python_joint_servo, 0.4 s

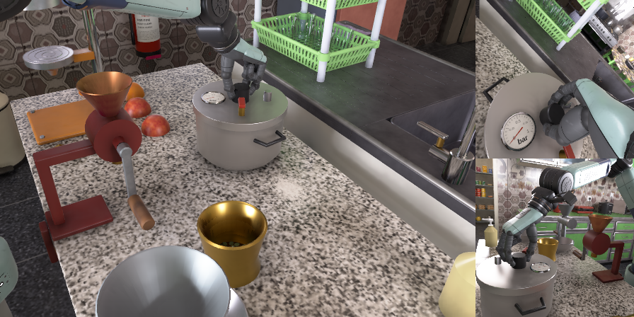R joints -16 38 53 86 -42 36 18, 391 514 952, 0 0 -100, 47 88 0, 30, tips 16 25 124, 25 69 125, 5 71 125, -10 42 56, -22 42 51. Camera 646 -292 1365, -25 78 -58, 95 32 2
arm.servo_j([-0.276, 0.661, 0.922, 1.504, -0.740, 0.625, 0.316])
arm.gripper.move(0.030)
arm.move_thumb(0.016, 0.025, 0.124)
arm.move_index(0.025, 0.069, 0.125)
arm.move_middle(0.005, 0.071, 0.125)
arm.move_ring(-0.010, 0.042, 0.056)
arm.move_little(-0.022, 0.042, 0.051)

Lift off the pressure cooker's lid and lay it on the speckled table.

arm.servo_j([-0.204, 0.648, 0.983, 1.453, -0.679, 0.698, 0.220])
arm.gripper.move(0.015)
arm.move_thumb(0.019, 0.062, 0.108)
arm.move_index(0.021, 0.048, 0.118)
arm.move_middle(0.005, 0.053, 0.118)
arm.move_ring(-0.010, 0.043, 0.056)
